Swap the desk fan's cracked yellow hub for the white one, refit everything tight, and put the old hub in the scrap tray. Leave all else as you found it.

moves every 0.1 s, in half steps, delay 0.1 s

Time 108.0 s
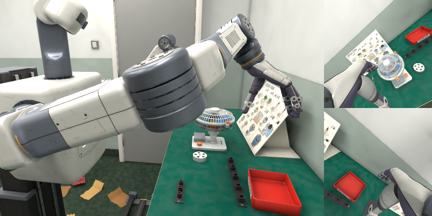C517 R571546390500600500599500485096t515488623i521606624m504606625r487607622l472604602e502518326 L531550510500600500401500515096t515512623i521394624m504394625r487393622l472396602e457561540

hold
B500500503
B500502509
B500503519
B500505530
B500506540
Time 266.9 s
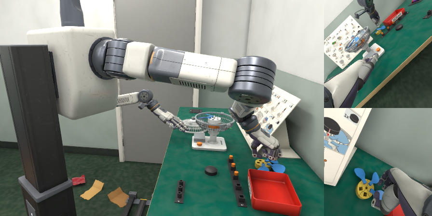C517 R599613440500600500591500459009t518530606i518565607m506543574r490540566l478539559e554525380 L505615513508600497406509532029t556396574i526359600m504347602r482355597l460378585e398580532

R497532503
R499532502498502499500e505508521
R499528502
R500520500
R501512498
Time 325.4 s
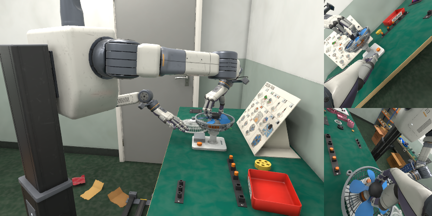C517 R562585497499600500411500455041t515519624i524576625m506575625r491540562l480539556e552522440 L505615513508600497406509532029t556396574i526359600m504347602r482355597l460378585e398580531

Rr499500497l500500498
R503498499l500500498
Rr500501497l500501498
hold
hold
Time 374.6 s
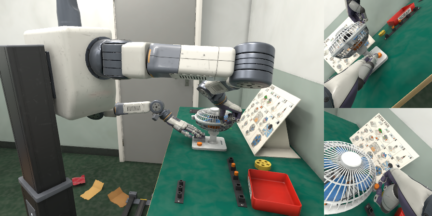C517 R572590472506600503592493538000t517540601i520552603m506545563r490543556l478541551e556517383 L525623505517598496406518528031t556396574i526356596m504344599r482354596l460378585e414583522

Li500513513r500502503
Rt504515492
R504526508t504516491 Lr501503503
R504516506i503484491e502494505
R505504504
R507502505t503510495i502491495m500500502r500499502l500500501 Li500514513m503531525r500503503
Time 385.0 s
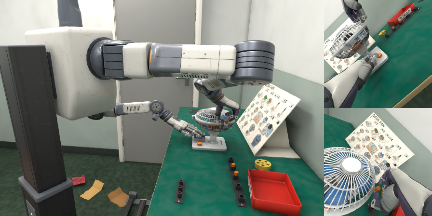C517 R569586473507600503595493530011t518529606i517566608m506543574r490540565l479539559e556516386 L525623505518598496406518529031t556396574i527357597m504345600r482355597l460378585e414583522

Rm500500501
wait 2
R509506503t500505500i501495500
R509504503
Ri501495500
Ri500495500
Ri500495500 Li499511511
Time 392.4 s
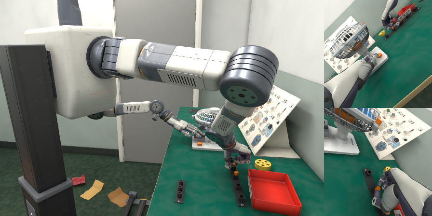C517 R570619440506600504584493553004t517533606i518560608m507544574r490540566l479539559e546520361 L525623505518598496406518529030t556396574i527357597m504345600r482355597l460378585e414582522

Rt501503498i501496497m500500498r500500498l500500499
R508504503t501507496i501493495m500500497r500500497l500500497
R508490503t501509496m500500497 Lr501506507
R507470505t501509496i502491496m500500497r500500497l501500497
R504444508500498500500t501509496m500500497r500500497
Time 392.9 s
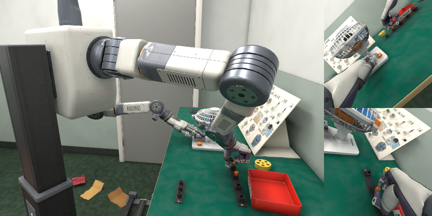C517 R570616440506600504584493553002t518534606i518558607m507544571r490540563l479539556e545519360 L525623505518598496406518529031t556396574i527357597m504345600r482355597l460378585e414583522

R502424513499496502500m500500497l501501498
R495408526499492502500i501490495m500500497r500500497l500500498 Lr500506506
R489402541499486502500 Lr500505506
R481404557500480500500m500500497r500501497l500500498
R475410570500476500500
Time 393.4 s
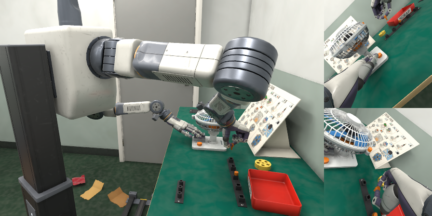C517 R567597444506600504581493559002t518534606i518558608m507544567r490540559l479540554e541516354 L525623505518598496406518529031t556396574i527357597m504345600r482355597l460378585e414583522

R469422580499474502500t501509495m500500497r500501498l500501498 Li500510511r501509509
R466430588499470502500 Lr501510509
R464440593499468502500 Lr501509508
R460448598499466502500m500501499r499501499l500501499e541492564 Li499513512r500506505e534492495
R459458602499466502500e547488577 Lr500505505
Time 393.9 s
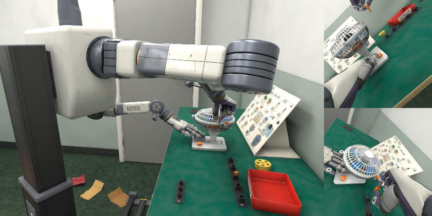C517 R557578465504600505563493577002t518534606i518558608m507544564r490541557l478541551e547515362 L525623505518598496406518529031t556396574i527357597m505345600r483356598l460378585e414583522

R459462606500464500500e541480587
R457472608499464502500r500502499e541480592 Li499510509r500506506
R456480609501462503500
R454494609501462503500
R457508608502462501500 Lr500507507
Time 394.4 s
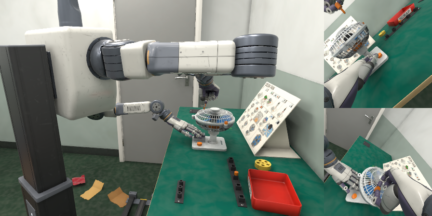C517 R545570490502600506538493592003t518534606i518558608m507545563r490543556l478542551e556511384 L525623505518598496406518529031t556396574i527357597m504345600r482355597l460378585e414583522

R463532591500470500500 Lr500506506
R475550568500478500500
R490558539499488502500
R503550516 Lr501506507
R507532505
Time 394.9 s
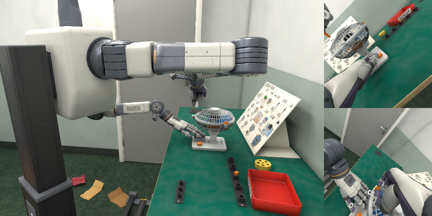C517 R538578503502600506522494597003t518534606i518558608m507545563r490543556l478542551e559513399 L525623505518598496406518529031t556396574i527357597m504345600r482355597l460378585e414583522

R508516503502500501500
Re502492501
hold
hold
R508506503 Lr500506507
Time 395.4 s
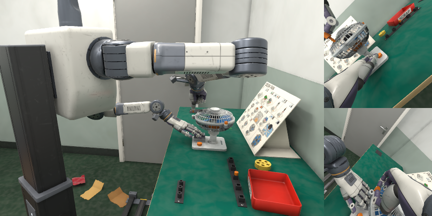C517 R538580503502600507522493597003t518534606i518558608m507545563r490543556l478542551e559514400 L525623505518598496406518529031t556396574i527357597m504345600r483355597l460378585e414583522

hold
hold
Lr500505506
hold
Lr500506506
hold
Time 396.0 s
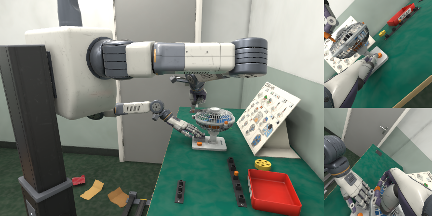C517 R538580503502600507522493597003t518534606i518558608m507545563r490543556l478542551e559514400 L525623505518598496406518529031t556396574i527357597m504345600r482355598l460378585e414583522

hold
Lr500505505
Lr500506506
Li500510510
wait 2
R509512505 Li499509510
R509518505497500501500
R509522505
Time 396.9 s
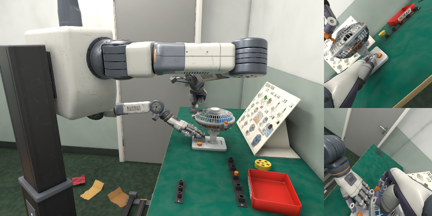C517 R538581503502600507522493597003t518534606i518558608m507545563r490543556l478542551e559514400 L525623505518598496406518529031t556396574i527356597m504345600r482355597l460378585e414583522

R509520503
R509516503500500500500 Li499510511
hold
Li499512511
Li499514513
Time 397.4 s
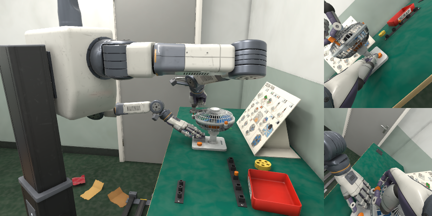C517 R538583503502600506522493597003t518534606i518558608m507545563r490543556l478542551e559515401 L525623505518598496406518529031t556396574i527356597m504345600r482355597l460378585e414583522

Li500510509r501506506
R508508503
R506510502 Li500509508
R506514502 Li500509509
R508516503
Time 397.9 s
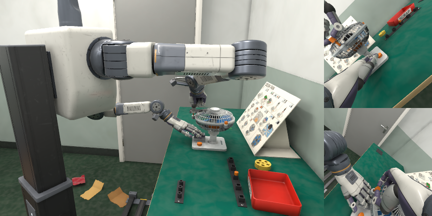C517 R538584503502600506522493597003t518534606i518558608m507545563r490543556l478542551e559515401 L525623505518598496406518529031t556396574i527357597m505345600r483355597l460378585e414583522

Li499509510
hold
R507508505 Lr500506507
Li499508509
Li500508508
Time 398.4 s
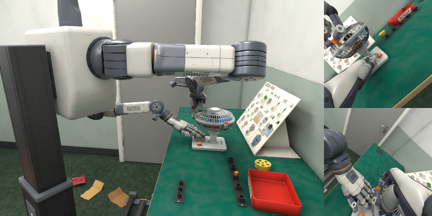C517 R538585503502600506522493597003t518534606i518558608m507545563r490543556l478542551e559516401 L525623505518598496406518529031t556396574i527356597m504345600r482355597l460378585e414583522

Rt501511494i503488493 Li499509509r500507507
R509510503t501515492i503485491
R509516503t502516491i502484490 Li500508508
R508520503t503517491i499484490 Li500509508
R509522503
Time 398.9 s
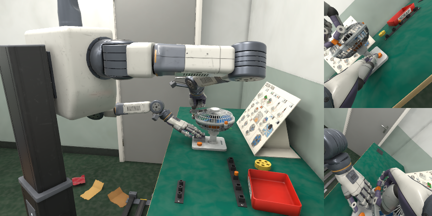C517 R538586503502600507522493597002t517534606i519558608m507545563r490543556l478542551e559516401 L525623505518598496406518529031t556396574i527356597m504345600r482355597l460378585e414583522

hold
Ri504483489 Li499510509
R509514503 Li499510510
hold
Li500511510
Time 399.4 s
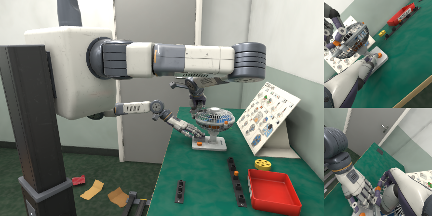C517 R538586503502600507522493597002t517534606i518558608m507545563r490543556l478542551e559517401 L525623505518598496406518529031t556396574i527357596m504345600r482355597l460378585e414583522

Rt504521487i505479485 Li500510510
R509518503t504523486i505478484
R509520503 Li500509510
R510522502 Li500510511
R512522502 Li500510510
hold
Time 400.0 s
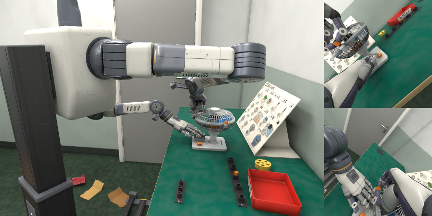C517 R538587503502600507522493597002t517534606i519558608m507545563r490543556l478542551e559517401 L525623505518598496406518529031t556396574i527356597m504345600r482355597l460378585e414583522

Li500509509
Li500510510
Lr501507507
hold
R509524503
R510528502
R510530502
R512532502
